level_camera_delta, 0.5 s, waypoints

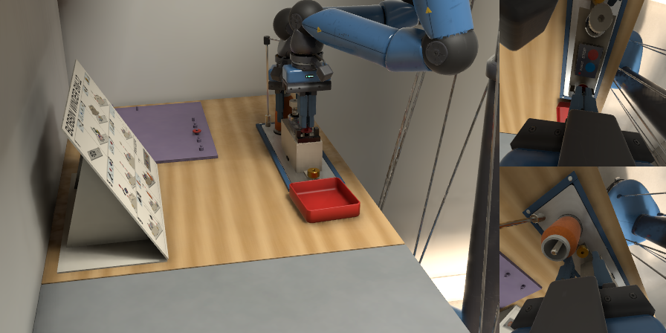R 82 590 1615, 0 100 0, 98 0 -19, 36. L 110 540 1450, 0 100 0, 99 0 17, 6. Base. Camera 1480, -1 41 91, 100 3 0

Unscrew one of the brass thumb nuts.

R499522501500531500500 L500500500500500500494 B500500500
